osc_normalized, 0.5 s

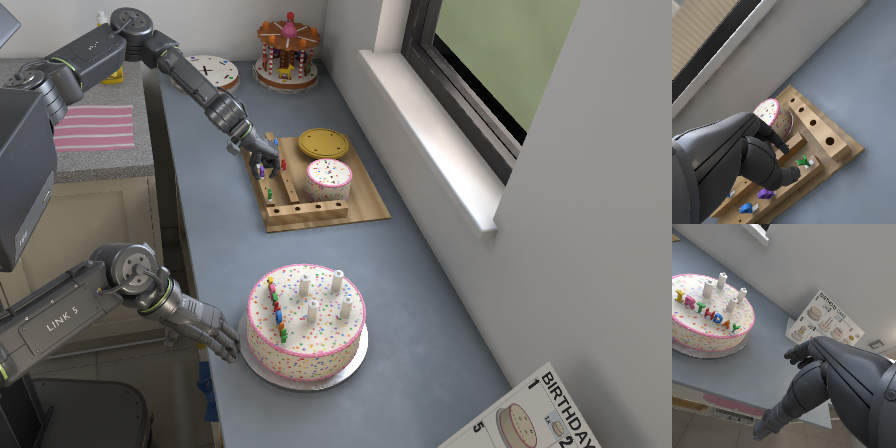R 462 -259 1133, 0 0 -100, 100 0 0, 81, tips 13 -10 103, 18 89 104, 3 90 105, -11 90 102, -24 88 86. L 523 353 998, 0 -1 -100, -97 -26 0, 11, tips 13 -23 104, 13 -56 105, 5 -36 62, -8 -34 55, -18 -33 50. Base. Camera 564 -818 1909, 10 74 -67, 99 -2 12

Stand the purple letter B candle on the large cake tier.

[0.000, 0.002, 0.001, 0.000, 0.000, 0.000, -1.00, 0.000, 0.000, 0.000, 0.000, 0.000, 0.000, 0.000, 0.000, 0.000, 0.000, 0.000, 0.000, 0.000, 0.000, 0.000, -0.047, 0.477, -0.097, 0.004, -0.003, 0.008, 0.73, 0.000, 0.000, 0.000, 0.000, 0.000, 0.000, 0.000, 0.000, 0.000, 0.000, 0.000, 0.000, 0.000, 0.000, 0.000, 0.000, 0.000, 0.000]
